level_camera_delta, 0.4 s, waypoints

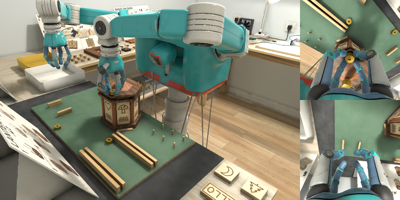R -354 318 871, 1 100 1, 12 1 -99, 30, tips 0 -22 123, 21 0 123, 0 22 123, -21 0 123. L -121 351 711, 0 100 0, -81 0 -59, 27, tips 0 20 123, 20 0 123, 0 -20 123, -20 0 123. Base. Camera 524, 1 48 88, 100 -2 0

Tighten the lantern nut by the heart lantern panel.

R500500500500500500501t500500501i500500501m500500500r500500500 L500500500500394500501t500500500i500500500m500500500r500500500 B500500500
